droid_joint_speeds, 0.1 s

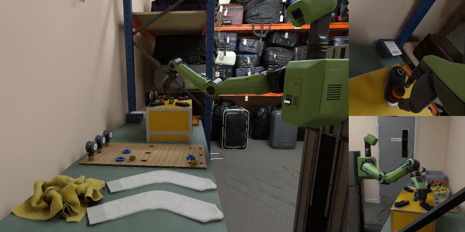R joints 68 52 49 -92 28, 513 -693 238, -1 0 -100, 30 -96 0, 15, tips 15 25 124, 15 66 125, 6 44 74, -10 40 66. Torso joints 628. Base. Camera 704 724 391, -16 -97 -20, -99 17 0

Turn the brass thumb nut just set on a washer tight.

[0.19, -0.09, -0.28, 0.18, -0.06, 0.84, 0.000, 0.000, 0.000, 0.000, 0.000, 0.000, 0.000, 0.000, 0.000, 0.000, 0.000, 0.000, 0.000, 0.000, 0.000, 0.00]
